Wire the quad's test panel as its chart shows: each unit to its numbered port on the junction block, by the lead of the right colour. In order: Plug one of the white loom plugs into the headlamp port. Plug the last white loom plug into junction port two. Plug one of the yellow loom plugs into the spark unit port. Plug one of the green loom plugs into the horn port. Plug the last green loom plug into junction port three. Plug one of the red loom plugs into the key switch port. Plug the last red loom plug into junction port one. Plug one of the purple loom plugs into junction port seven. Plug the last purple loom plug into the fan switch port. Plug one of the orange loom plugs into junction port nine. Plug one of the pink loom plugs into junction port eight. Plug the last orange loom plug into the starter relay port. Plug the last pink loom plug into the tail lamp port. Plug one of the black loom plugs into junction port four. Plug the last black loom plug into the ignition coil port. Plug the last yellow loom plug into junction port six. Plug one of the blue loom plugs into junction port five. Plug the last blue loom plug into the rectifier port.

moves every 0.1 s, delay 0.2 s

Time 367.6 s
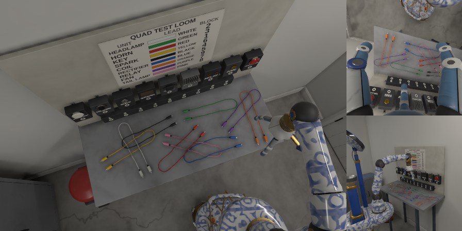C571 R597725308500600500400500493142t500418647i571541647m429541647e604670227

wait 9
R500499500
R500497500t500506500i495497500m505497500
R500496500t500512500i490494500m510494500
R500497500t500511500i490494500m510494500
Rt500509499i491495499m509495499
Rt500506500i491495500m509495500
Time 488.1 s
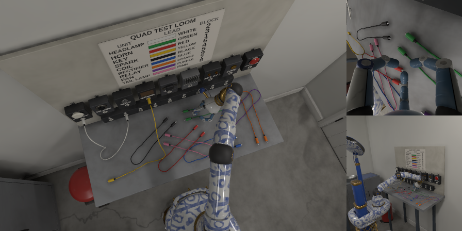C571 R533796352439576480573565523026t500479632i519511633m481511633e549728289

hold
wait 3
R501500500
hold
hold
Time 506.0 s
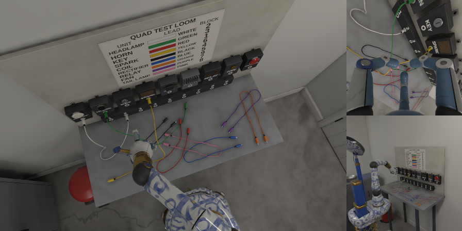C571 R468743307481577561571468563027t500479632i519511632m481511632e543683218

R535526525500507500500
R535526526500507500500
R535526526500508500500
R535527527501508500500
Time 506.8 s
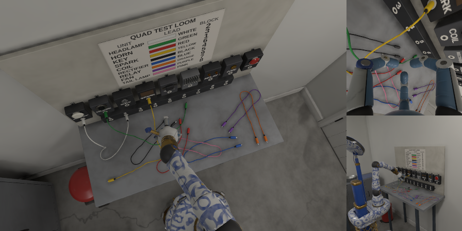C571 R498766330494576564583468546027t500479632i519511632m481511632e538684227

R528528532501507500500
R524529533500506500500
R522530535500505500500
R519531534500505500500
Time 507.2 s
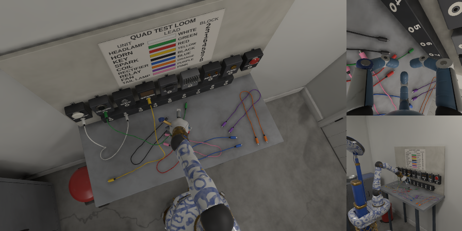C571 R510779344500577564587468538027t500479632i519511632m481511632e532688240

R513530524501503500500
R506528513501502500500
R501518505
R500508502
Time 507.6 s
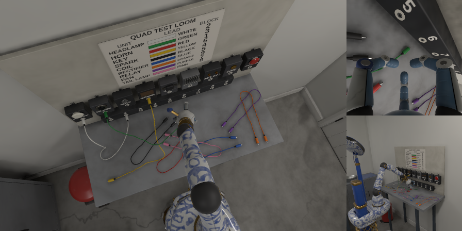C571 R518793356504577564589468532027t500479632i519511632m481511632e525695253

R500503500
hold
hold
hold
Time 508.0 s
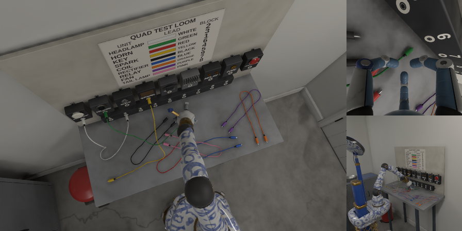C571 R518797357505577564589468532027t500479632i519511632m481511632e523697254

R500502509
R500504518500501500500
R501508520500502500500
R501510516
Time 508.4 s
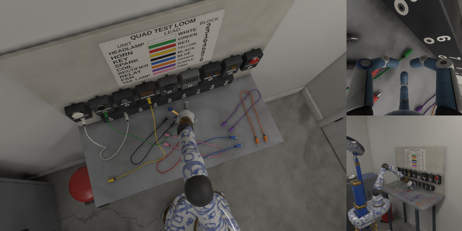C571 R518798361505577564590468531027t500479632i519511632m481511632e524698257

R500511509
R500512503
R500510500
R500507500
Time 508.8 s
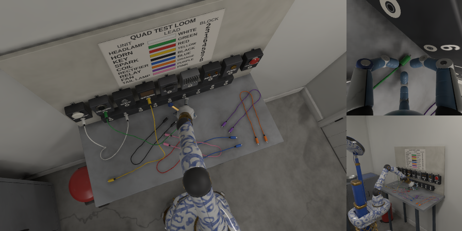C571 R518803365506577564590468530027t500479632i519511632m481511632e522703263

R500504500
hold
Rm500499500
R501503500t500499501
Rt500502501i498499500m502498500
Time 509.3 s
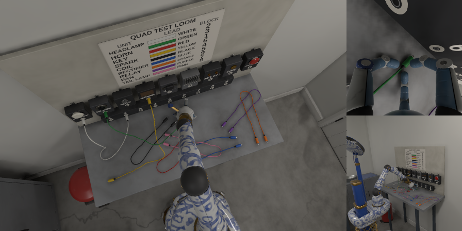C571 R518804365505577564590469530026t500480632i519511632m482511632e521703263

Rt500504501i496498500m504497500
hold
Rt500504500i496498500m504497500
Rt500504500i496498500m504497500
Rt500504500i496498500m504497500
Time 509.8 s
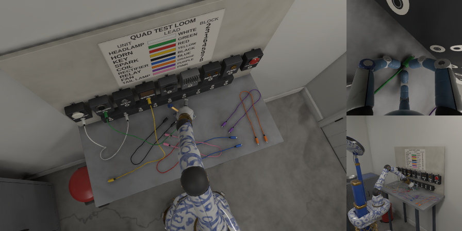C571 R517804365505577564590469530018t500483632i515509632m485509632e521703263

Rt500504500i496497500m504497500
Rt500504500i496497500m504497500
Rt500504500i496497500m504497500
Rt500502500i501500500m500499500
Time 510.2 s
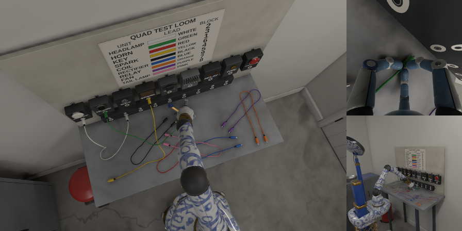C571 R518805365505577564590469530007t500489632i511506632m490506633e520704263

Rt500506495i491495493m509495492
Rt500512489i483490485m517490483
Rt500517485i478487479m523487476
Rt500515488i484491486m520487480
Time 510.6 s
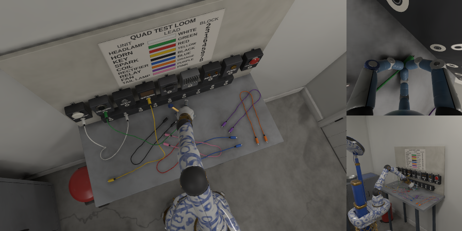C571 R518805365506577564590468530004t500490633i509505630m491506633e520704263

Rt500512492i488493492m516489486
hold
Rt500512491i488493491
Rt500513490m517489484
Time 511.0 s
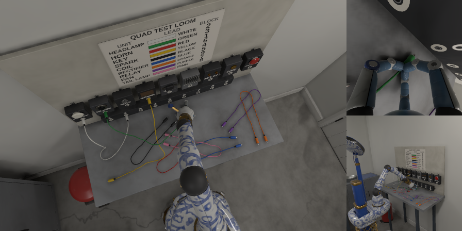C571 R518805365506577564590468530000t500491632i505503629m493506633e520704263

R500498500i487493490
R500492500
R500485500e510492495
R500478500e515490493
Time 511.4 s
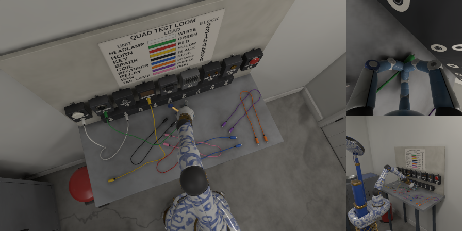C571 R518804365506577564590468530000t500491632i505503629m493506633e521703263

R500475500t500504498i498499500m505495496e516489492
R500482500t500509494i492496495m511492490e511492494
R500491500t500513490i487492489m517489484e505497498
Re502499499
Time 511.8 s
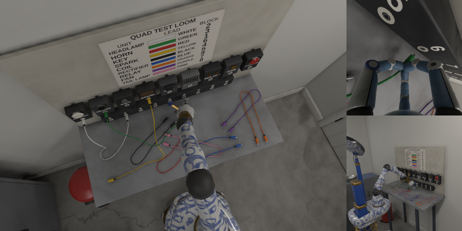C571 R518795365506576564590468530001t500491633i505503630m492506633e527699260

hold
hold
hold
hold
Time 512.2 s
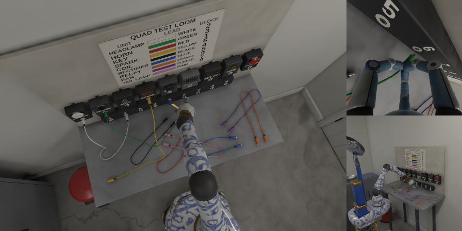C571 R518794365506577564590468530000t500491633i505503630m492506633e527698259

hold
hold
hold
R504489492
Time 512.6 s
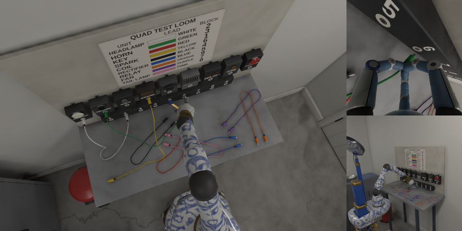C571 R518794365506577564590468530000t500491633i505503630m492506633e527699259

R507478482501499500500
R510467473502497500500
R511462470501497499500t500515488i485491486m519487481
R511458468501497499500t500517487i483490484m521486479
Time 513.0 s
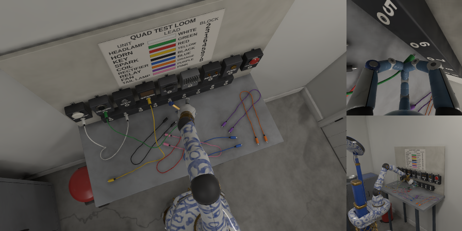C571 R520787360505576565589468531000t500491633i505503630m492506633e531692250

R509457468501497500500t500518485i481489482m523485476
R506456469501496500500i481489481m523485475
R503455471500496500500t500519484
R497454472500496500500
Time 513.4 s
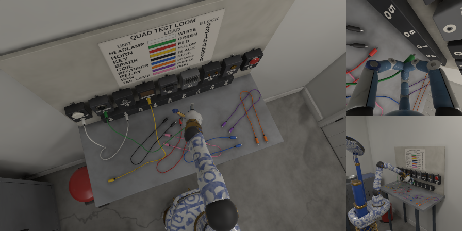C571 R524769346502574567588466534000t500491633i505503630m493506634e542684231

R491454473500496500500
R482456475500496500500
R474459477499496500500
R466465479499496500500
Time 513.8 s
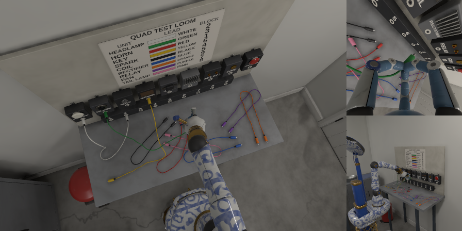C571 R522749334498573568585466539000t500492633i505503630m493506634e548683214

R459472480500495500500
R453479481500495500500
R452486482499496500500
R450494483499496500500t500517486i482489483m522485477
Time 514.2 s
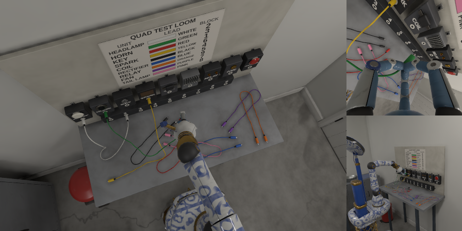C571 R506735324493573568582466545000t500492633i505503630m493506634e549683210

R450502483500496500500t500515488i485491487m519487481
R452513484500495500500t500514489i486492488m518488483
R458523485500495500500
R468535487500494500500t500515488i485491487m519487481
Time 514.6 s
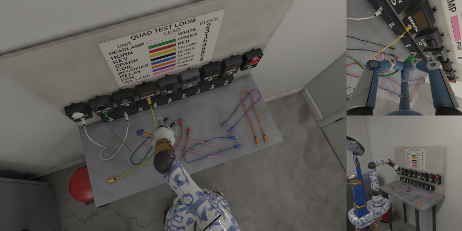C571 R484734316490573567579466550000t500492633i505503630m493506634e545683215

R479546489500494501500t500514489i486491488m518488483
R490551491499495501500t500516487i484490485m520487480
R499553493499496500500t500517486i482489483m522486477
R504554495500496500500t500519484i480488480m524485474
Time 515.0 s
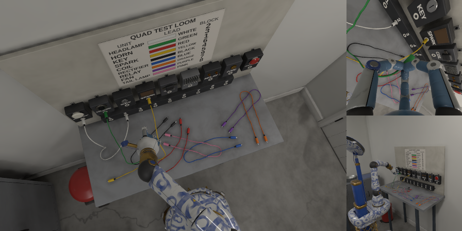C571 R472751311484573566575466556000t500492633i505503630m493506634e541683219

R506553497500496500500
R507551500500496500500
R505548505500496500500m524484474
R498534519
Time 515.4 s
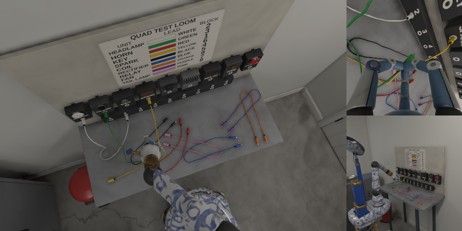C571 R473774309481574565572466561000t500492633i505503630m493506634e537684226

R491519533499499500500
R488509541
R487505542
R487503539
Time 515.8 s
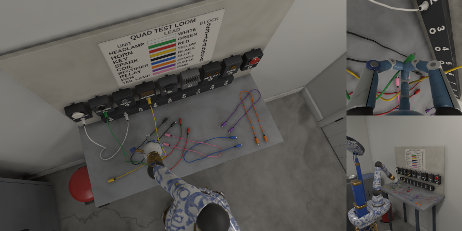C571 R471788319479575563570466563000t500492633i505503630m493506634e529688239

R489502535
R491502531e495513524
R492502528
R494501520
